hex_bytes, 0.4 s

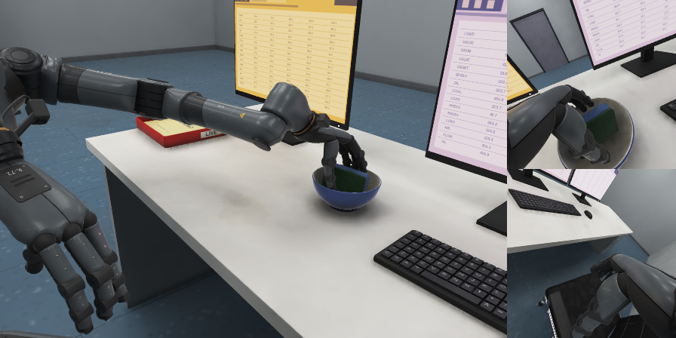R -193 280 337, 0 100 0, 88 0 -47, 96, tips 17 -13 122, 29 106 123, 6 107 125, -18 107 121. L 205 372 796, 28 94 -17, -74 11 -66, 82, tips 17 3 124, 28 -96 125, 6 -97 125, -17 -96 121. Camera 447, 0 41 91, 100 0 0

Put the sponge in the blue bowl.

80080080080080080000080080080080080080080080080080080080083F7EA74F800800800256800800800800800800800800800800800800
